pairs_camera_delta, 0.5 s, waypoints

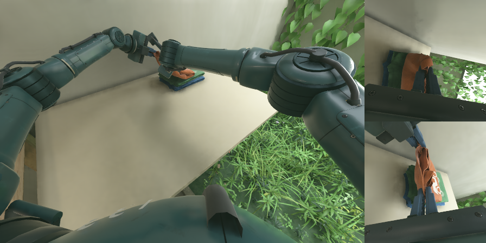R -46 -239 583, -8 -27 96, 54 -82 -19, 5. L -136 -326 664, 50 -17 85, 39 -83 -40, 6. Base. Head 12 45. Camera 384, 0 -71 -71

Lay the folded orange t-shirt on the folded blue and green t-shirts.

R: position x=-17 y=+26 z=+12 rotation rx=-2.4 ry=-1.2 rz=+1.3 grip=-2 | L: position x=-19 y=+28 z=+12 rotation rx=-4.0 ry=-2.3 rz=+2.7 grip=-2 | base forward=+0 left=+0 turn_left=+0.0
